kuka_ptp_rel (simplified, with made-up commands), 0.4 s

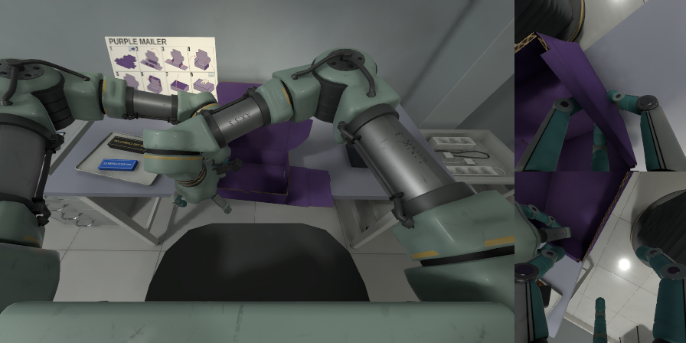R joints 96 -9 -96 111 -134 105 95, 352 132 852, 25 3 -97, -96 14 -24, 115, tips 0 -65 147, 57 33 147, -57 33 147. L joints 97 28 -115 103 -112 80 135, 481 127 776, 0 0 -100, 9 100 0, 5, tips 0 19 146, 5 -3 142, -5 -3 142. Torso joints 263. Base. Head 0 53. Camera 100 2 1290, 60 0 -80, 0 -100 0

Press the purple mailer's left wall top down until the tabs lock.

R: PTP_REL {A1 -0.11, A2 -0.41, A3 -0.15, A4 -0.93, A5 0.05, A6 -0.26, A7 -0.37}
R: GRIP(115.0)
L: PTP_REL {A1 0.02, A2 0.05, A3 0.00, A4 0.09, A5 -0.03, A6 -0.01, A7 0.05}
L: GRIP(0.0)
